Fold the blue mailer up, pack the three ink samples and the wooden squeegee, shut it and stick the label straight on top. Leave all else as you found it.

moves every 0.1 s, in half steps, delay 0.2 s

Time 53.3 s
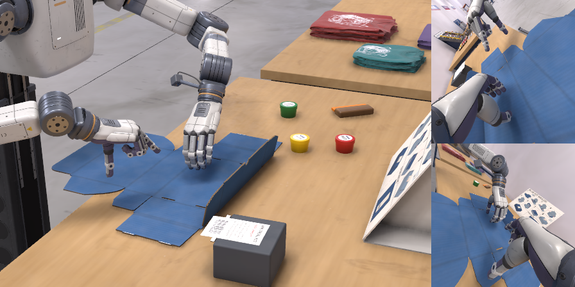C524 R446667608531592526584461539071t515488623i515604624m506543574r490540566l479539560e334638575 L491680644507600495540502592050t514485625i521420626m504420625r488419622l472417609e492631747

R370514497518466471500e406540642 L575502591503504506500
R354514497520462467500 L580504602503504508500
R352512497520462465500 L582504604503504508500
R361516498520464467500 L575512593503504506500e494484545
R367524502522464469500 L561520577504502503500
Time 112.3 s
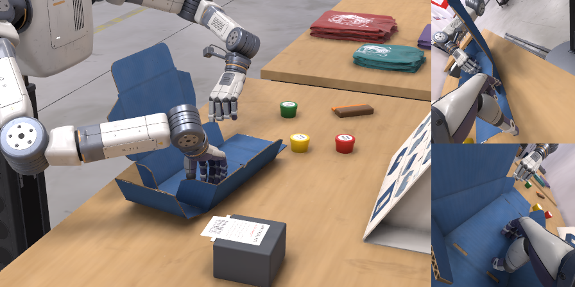C524 R489686613501600501535499593058t516509624i521582625m504583625r487584622l472585609e404645576 L506678688507600496551500586072t515512623i516395624m506456575r490460566l479461560e483621783

Rt499502501 L523502428i499499499
L506508427
L493512428i498498499e517510449
L475514435i498495498e513508458
L466516444i499493497e508508469
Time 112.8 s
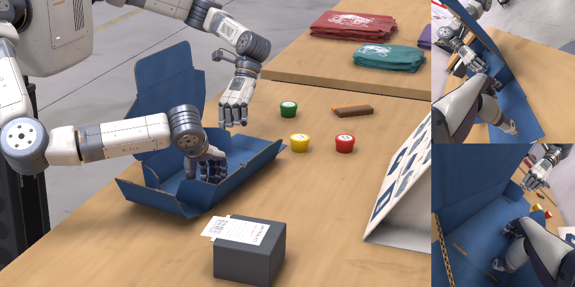C524 R489686613501600501535499593058t516509624i521582625m504583625r487584622l472585609e404645576 L507678672507600496551500586070t515512623i515399625m506456575r490460566l479461560e490625768

L466514460
L478510475i500494498
L508504497i501493498
L534496516
L563482534500496502500
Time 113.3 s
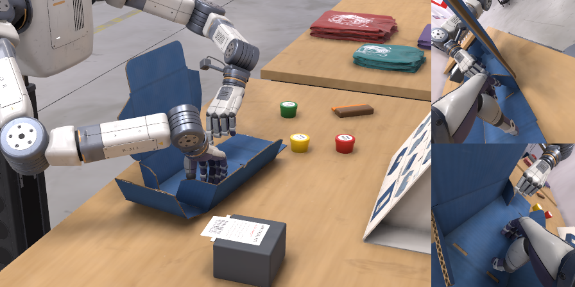C524 R489686613501600501535499593058t516509624i521582625m504583625r487584622l472585609e404645576 L503679666507600496551500586073t515512623i514393623m506456575r490460566l479461560e491626763

L576470542500490502500
L581458546502482502500i501500500
L580452542502476502500i500501501
L585460529502472498500
L590478512499470490500
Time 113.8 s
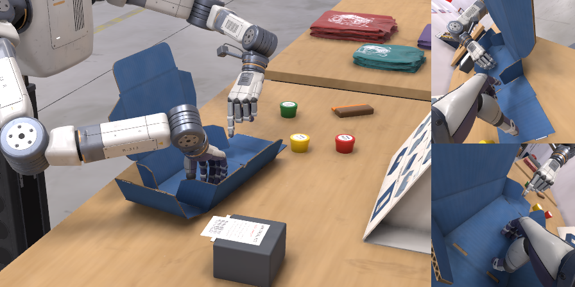C524 R489686613501600501535499593058t516509624i521582625m504583625r487584622l472585609e404645576 L518670676507600497541500591072t515512623i516394624m506456575r490460566l479461560e491621769

L596496497496468484500e506488497
L599508485495468480500e508492487
L588520466498468482500
L572532450498468486500
L546542435499470492500
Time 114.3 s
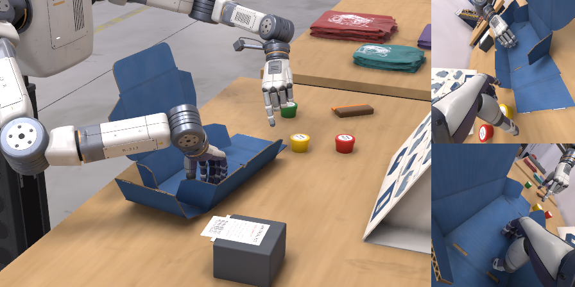C524 R489686613501600500536499593058t516509624i521582625m504583625r487584622l472585609e404645576 L542669675521598498512500599072t515512623i515394623m506456575r490460566l479461560e493618767

L517550433501476496500
L488548453502486498500
L469540482
L459520511500502502500
L455504526501508508500
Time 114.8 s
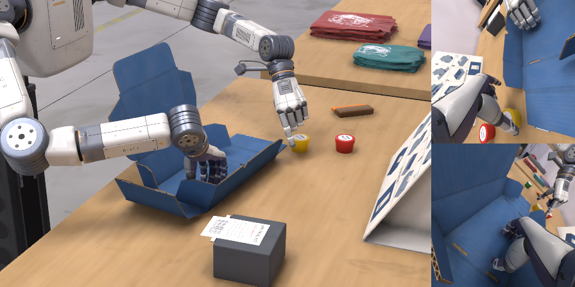C524 R489686613501600500535499594058t516510624i521583625m504583625r487584622l472585609e404645576 L542678666524597501498499600072t515512623i515394623m506456575r490460566l479461560e494623759

L455496526503524520500i500501500
L454500516504538530500
L457506494504550534500i501501501
L454510476506552529500
L456516457504544518500
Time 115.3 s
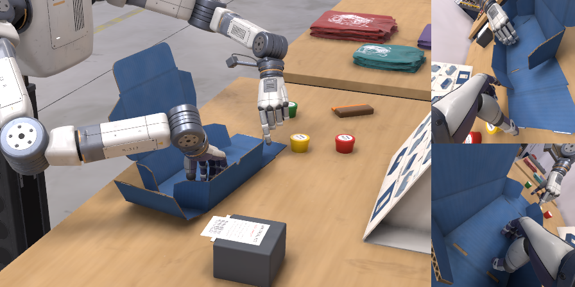C524 R489686613501600500536499593058t516509624i521582625m504583625r487584622l472585609e404645576 L530677671507600499521499598072t515512623i514394623m506456575r490460566l479461560e493623762

L461518447503530508500e509506446
L468520438500516502500e508504451
L479516436
L490514443i501498499
L498512458502500502500t500493501i500509501
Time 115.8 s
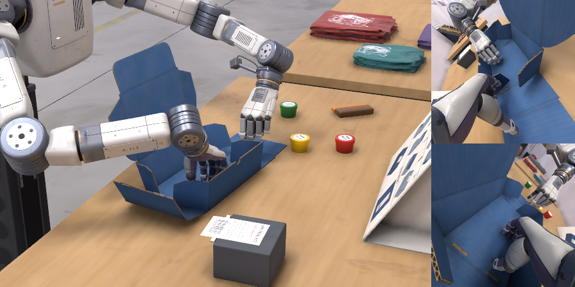C524 R489686613501600500535499593058t516509624i521582625m504583625r487584622l472585609e404645576 L519680658500600500543500590071t515512623i516396625m506456575r490460566l479461560e495625749

L506508481t500488502i499515499
L510504499t500486501i499515495
L514502516500498500500t500489497i499513486
L514500526500496500500t500490491i500506490
L517496536500494500500t500488484i500503492
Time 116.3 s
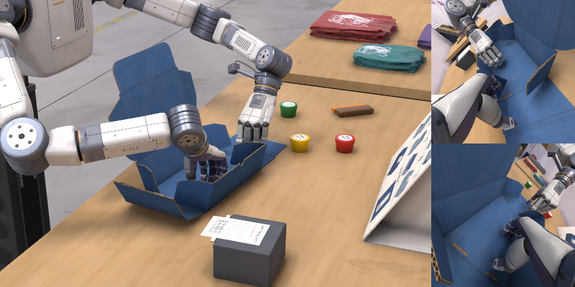C524 R489686613501600500535499593058t516510624i521582625m504583625r487584622l472585609e404645576 L520680657500600500543500590043t515495623i515418616m506456575r490460566l479461560e495625746

L518494542t501490491i500501500
L522494547500496502500t500489501i501512494m500500497r500500498l500500498
L525498549498498502500t501484501i503518491r500500497l501500497
L531500550497500504500i503515492m500500497
L535506550493506505500t500508495i499490501m500500502r500500502l500500501
